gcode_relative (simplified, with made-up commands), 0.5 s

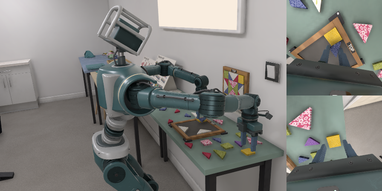R 494 -346 39, -1 0 -100, 2 -100 0, 55. L 458 16 50, -1 1 -100, 68 -73 -1, 28. Base. Camera -208 -1240 628, 25 92 -29, 96 -28 -8

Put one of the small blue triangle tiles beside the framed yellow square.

T1 G91 G1 X0.1 Y0.1 Z-0.4
T2 G91 G1 X2.7 Y-5.5 Z-3.7 A0.2 B-0.2 C1.1 S17.7
